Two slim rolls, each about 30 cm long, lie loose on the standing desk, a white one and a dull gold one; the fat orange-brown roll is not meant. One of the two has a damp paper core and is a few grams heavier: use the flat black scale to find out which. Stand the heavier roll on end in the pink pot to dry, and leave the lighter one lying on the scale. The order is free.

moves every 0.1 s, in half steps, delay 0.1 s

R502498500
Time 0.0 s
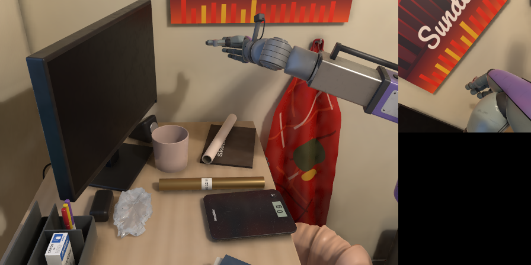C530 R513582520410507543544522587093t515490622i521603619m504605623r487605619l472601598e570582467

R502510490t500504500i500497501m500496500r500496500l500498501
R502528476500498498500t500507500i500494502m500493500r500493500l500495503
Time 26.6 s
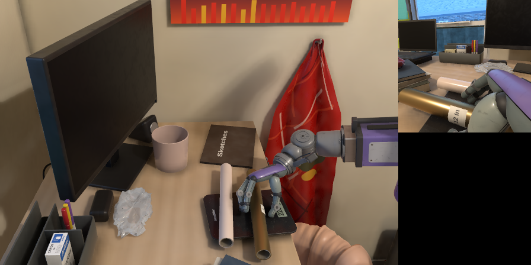C530 R536664430482571432403474498055t515512622i521583623m504583623r487583620l473584606e595634461

hold
Rt500502500i500499500m500498500r500498500l500499500
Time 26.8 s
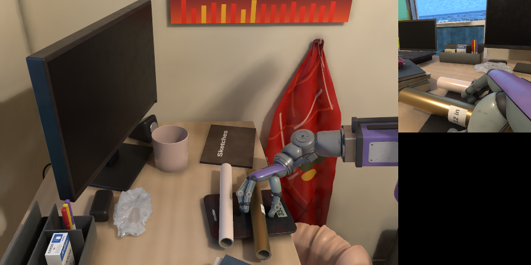C530 R536664430482571432403474498055t515513622i521583623m504583623r487583620l473584606e595634461

Rt500505500i500495500m500495500r500495500l500495501
Rl500496501
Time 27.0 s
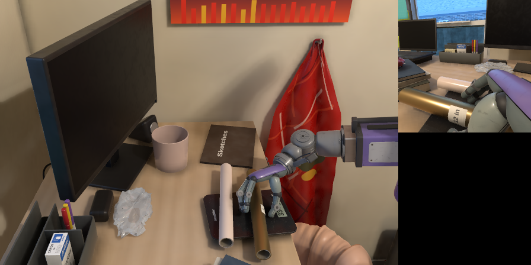C530 R536664430482571432403474498054t515513622i521582623m504582623r487582620l473583606e595634461

Ri500495500m500495500r500495500l500499500
Ri500495500m500495500r500495500l500499500
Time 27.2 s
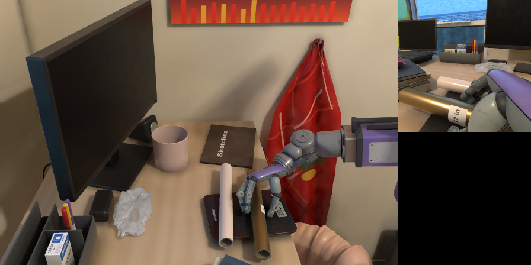C530 R536665430482571432403474498047t515517622i521578623m504579623r487578620l473580607e595634461

Ri500495500m500495500r500494500l500496501
Rt500501500i501495500m500495500r500494500l500496501
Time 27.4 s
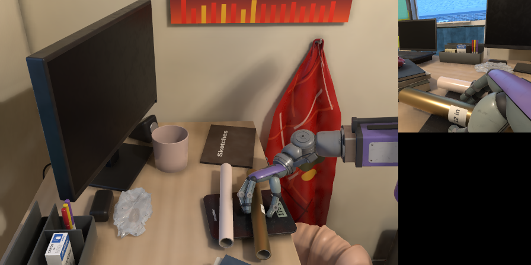C530 R536665430482571432403474498043t515518622i520576623m504576623r487575620l473580607e595634461

Rt500503500i501495500m500495500r500494500l500498500
Rt500504500i500495500m500495500r500494500l500497500
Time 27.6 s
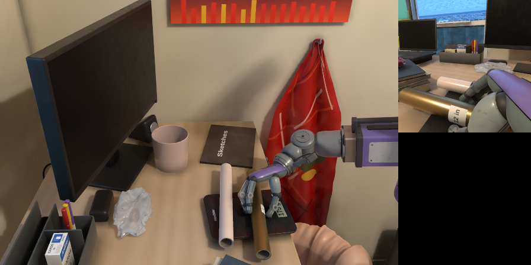C530 R536664430482571432403474498040t515518622i521573623m504573623r487572620l473577607e595634461

Rt500505500i500495500m500495500r500494500l500495500
Rt499505500i500495500m500495500r500494500
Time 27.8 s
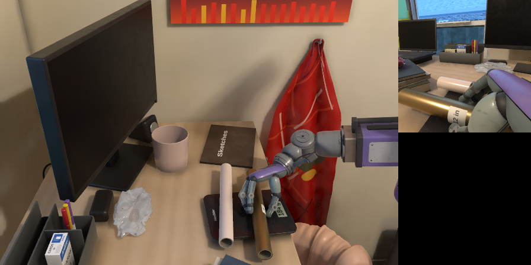C530 R536664430482571432403474498034t516520622i521570623m504570623r487568620l473576607e595634461

Rt499505500i500496500m500495500r500494500l500495500
Rt500504499i500497500m499500500r500496499l500493500
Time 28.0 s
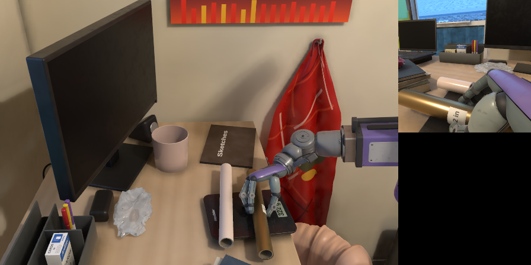C530 R536664430482571432403474498031t515522623i521568623m504568623r487566620l473572607e595634461

Rt501511497i499494499m500499499r500497499l500492500
Rt502518495i499491498m500497498r500498499
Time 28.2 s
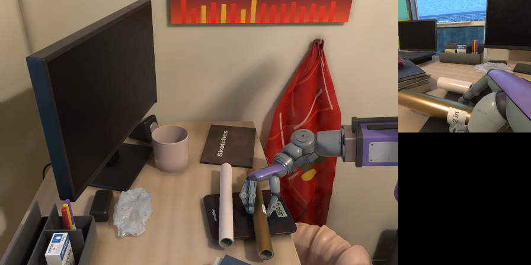C530 R536664430482571432403474498031t515522623i521568623m504568623r487564620l473568607e595634461

Rt502519494i499489497m500494498r500499500
R502496500t502520494i500487497m500492498r500498500
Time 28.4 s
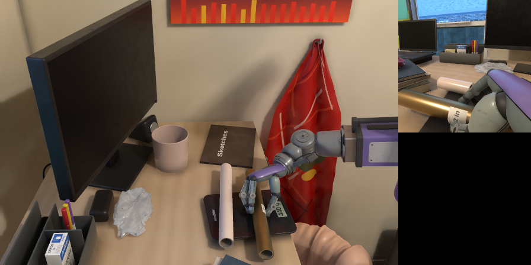C530 R536664430482571432403474498029t515524622i521568623m504568623r487564620l473565607e595634461

R502478500r500497500l500498500
R502458500t501516496i500489498m501494498r500497500
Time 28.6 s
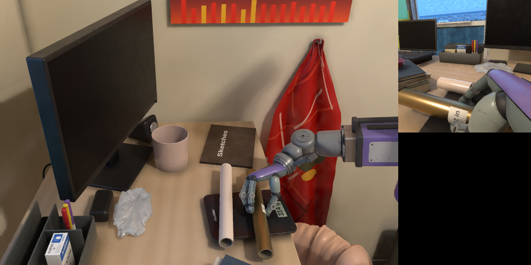C530 R536664430482571432403474498028t515524622i521568623m504567623r487564620l473564607e595634461

R504442501t501513496i500490498r500497499
R502440500t501515496r500497499
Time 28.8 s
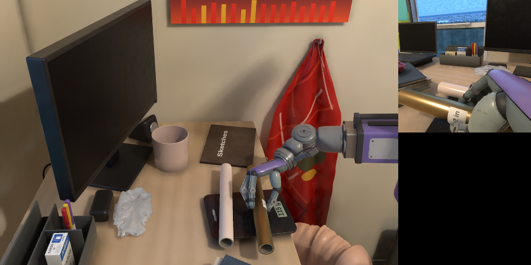C530 R536659430482571432403474498029t516524622i521567623m504567623r487563620l473563607e595630461

R502460500t501517495i499489498
Rt501520495i499489498
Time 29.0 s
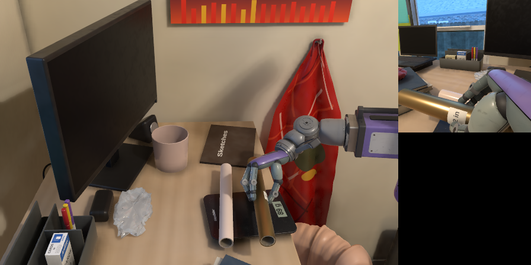C530 R536653430482571432403474498029t516523622i522567623m504567623r487562620l473563607e596625461

Rt501521494m500494498
Ri500488497
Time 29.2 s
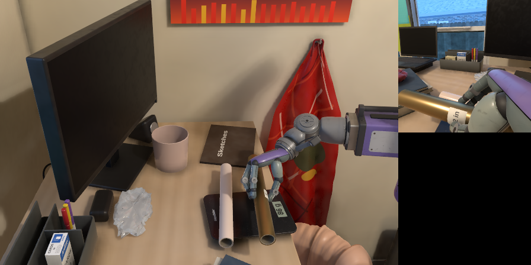C530 R536652430482571432403474498029t516523622i521567623m504567623r487562620l473563607e596624461

R499494504t501520494
R487478518502498500500
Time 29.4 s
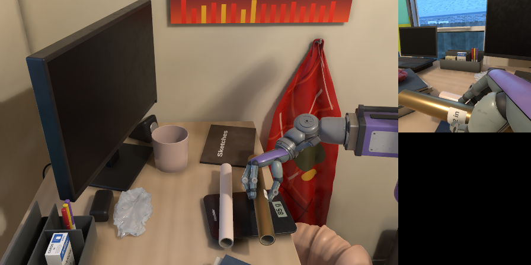C530 R536652430482571432403474498028t516523622i521567623m504567623r487562620l473563607e596624461

R473460535508496502500
R462448544519494507500
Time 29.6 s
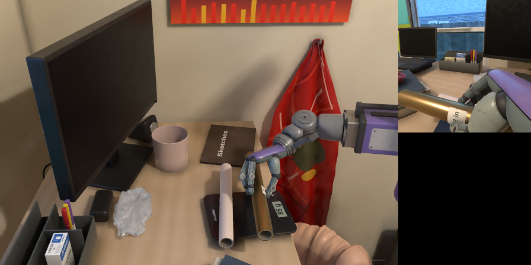C530 R534649432483572433403474497028t516523622i522567623m504567623r487562620l473563607e594622462

R460440548526490511500
R463444542533488510500
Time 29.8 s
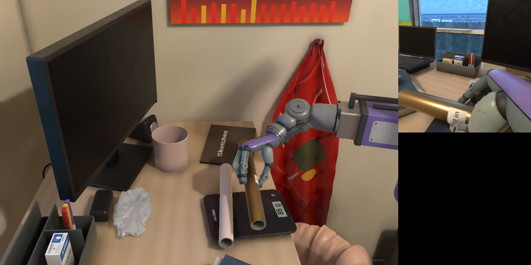C530 R529644437482577439404472492028t516523622i522567623m504567623r487562620l473563607e590617465

R469452536534488510500
R472454532534488512500
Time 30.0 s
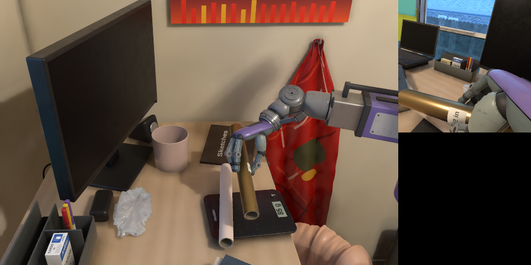C530 R525638442482583448406470484028t516523622i522567623m504567623r487562620l473563607e585610468

R472456530532488512500
R472458532534488510500
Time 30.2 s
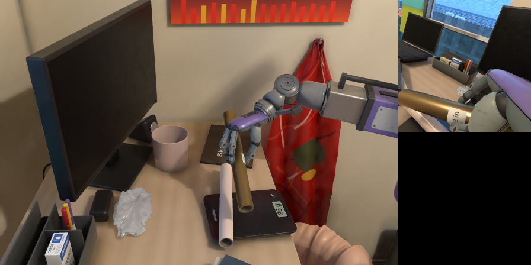C530 R522634446481588458408468476028t516523622i522567623m504567623r487562620l473563607e581604469

R470460532534488510500
R472460532534488512500
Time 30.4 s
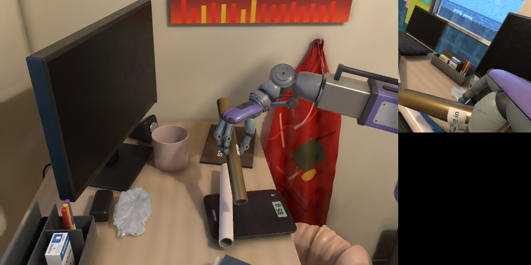C530 R518630450479593469411469467028t516523622i522567623m504567623r487562620l473563607e577598470

R471460534534488512500
R471462534534488510500
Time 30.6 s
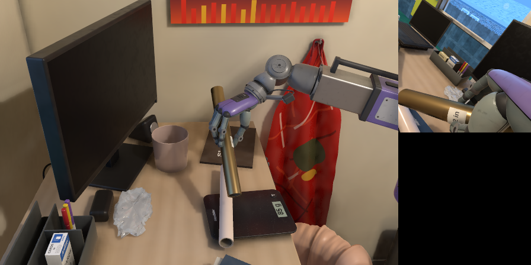C530 R515626454476595479414469459028t516523622i522567623m504567623r487562620l473563607e574593471

R469462534534488510500
R469464534534488510500
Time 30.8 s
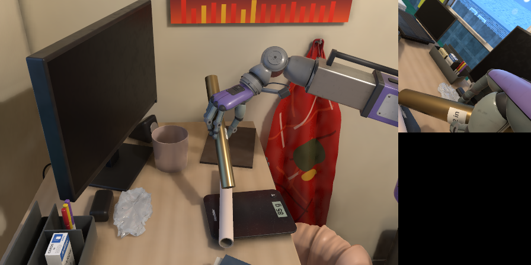C530 R511622458473596491417472451028t516523622i522567623m504567623r487562620l473563607e571588472

R471466534534488510500
R469468536534488512500
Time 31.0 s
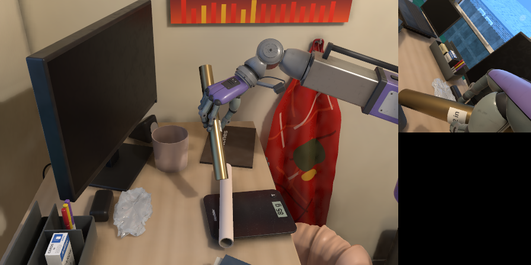C530 R507618462470595502421476444028t516523622i522567623m504567623r487562620l473563607e567584473

R468468538534488512500
R468472538534488510500
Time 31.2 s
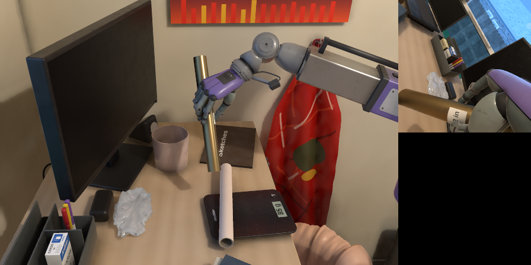C530 R503615466465593512424480438028t516523622i522567623m504567623r487562620l473563607e564580473

R468474538534488510500
R468476539534488510500
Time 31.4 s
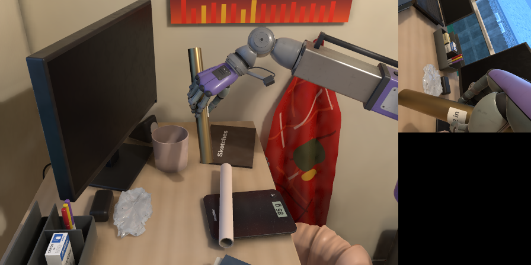C530 R500612471461589522428485432028t516523622i522567623m504567623r487562620l473563607e561577474

R467478541534488512500
R462480546534488512500
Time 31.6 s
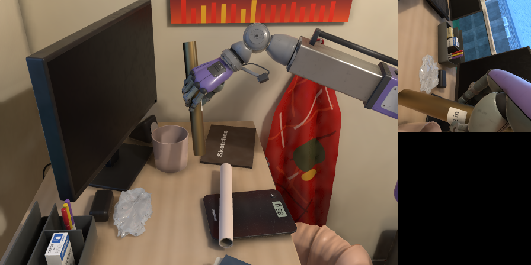C530 R495610475456584532432492427028t516523622i522567623m504567623r487562620l473563607e558575475

R457484551533488510500
R451490558527490509500
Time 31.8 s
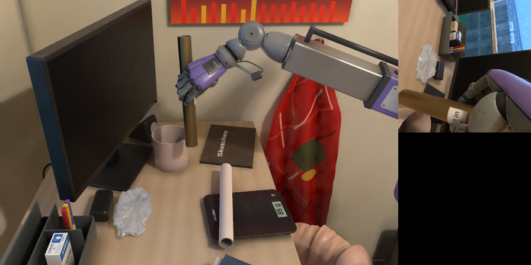C530 R491608481451578539436498424028t516523622i522567623m504567623r487562620l473563607e556574477

R447494563521492507500
R453500558
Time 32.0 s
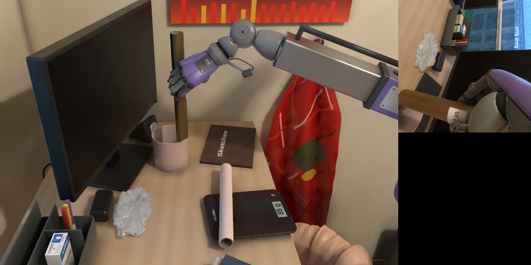C530 R485607487447573544439504421028t516523622i522567623m504567623r487562620l473563607e551574480

R463502549
R481502526
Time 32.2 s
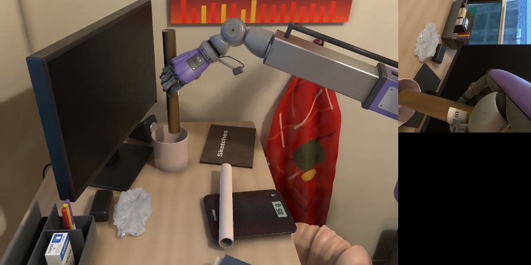C530 R479607494446571546439505421028t516523622i522567623m504567623r487562620l473563607e545574485

hold
hold
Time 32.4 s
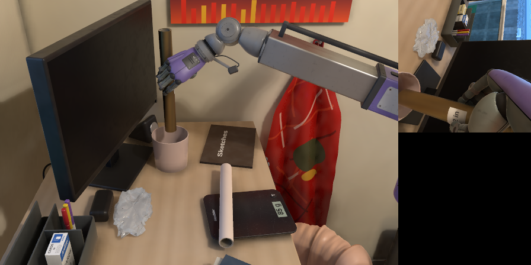C530 R477608496446571546439505421028t516523622i522567623m504567623r487562620l473563607e543574488

hold
hold
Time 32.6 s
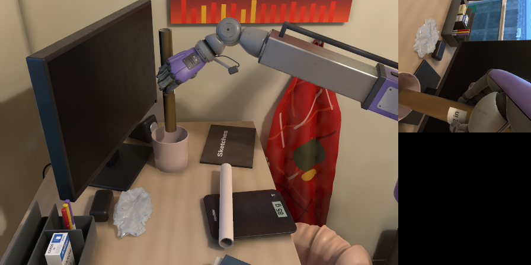C530 R478608496446571546439505421028t516523622i522567623m504567623r487562620l473563607e543574488

hold
R502518500502500500500
R502542500
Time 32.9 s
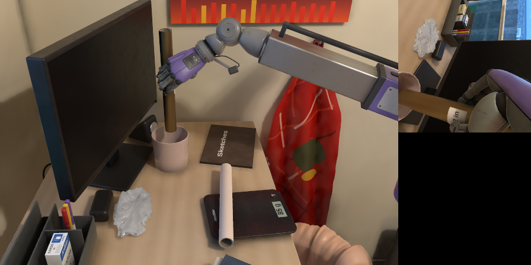C530 R478608496446571546439505421028t516523622i522567623m504567623r487562620l473563607e543574488

R502562500
R504574501
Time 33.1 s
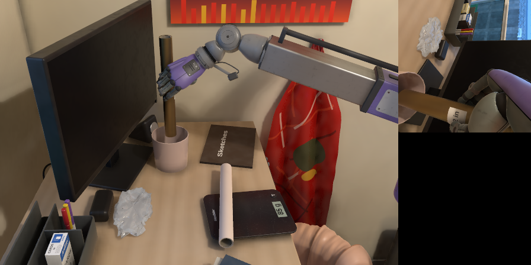C530 R477614496446570546439506421028t516523622i522567623m504567623r487562620l473563607e543578488

R504576501
R504570501
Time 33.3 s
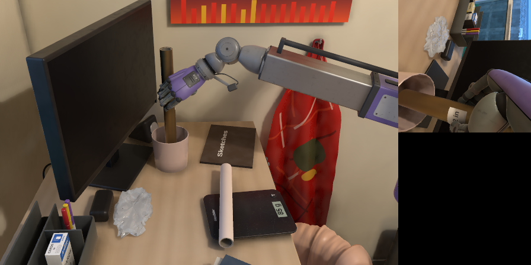C530 R478623496446570547439506421028t516523622i522567623m504567623r487562620l473563607e543585488

R502558500
R502542500
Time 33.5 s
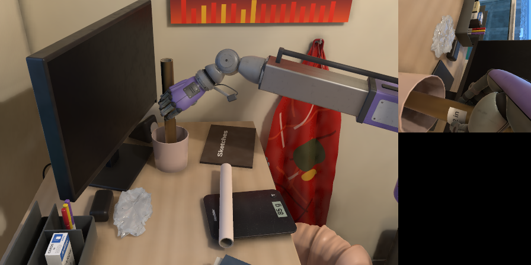C530 R478630496446570546439506421028t516523622i522567623m504567623r487562620l473563607e543592488

R504528499
R504522499
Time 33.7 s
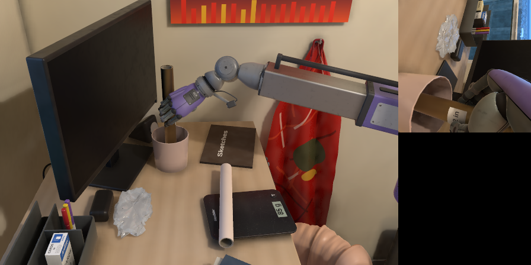C530 R478635496446570546439506421028t516523622i522567623m504567623r487562620l473563607e543597488

R502518500
R502514500
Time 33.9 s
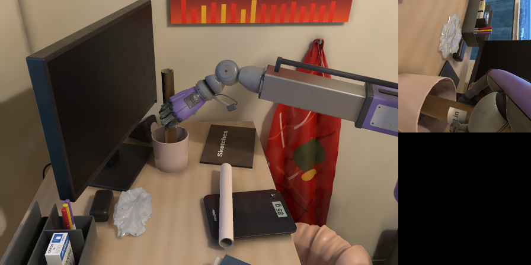C530 R478637496446570547439506421028t516523622i522567623m504567623r487562620l473563607e544599488

R502506499
R502500499
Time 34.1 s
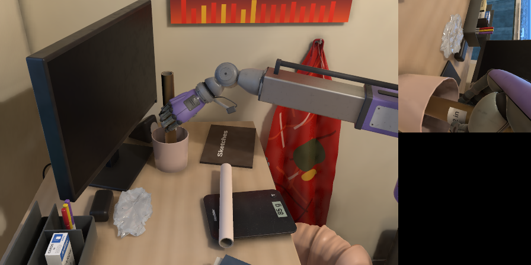C530 R478638496446570546439506421028t515523622i522567623m504567623r487562619l473563607e543601488

R502500500
hold
Rt501515496i499491498m500495499
Rt500505499i500497500m500498500r500499500
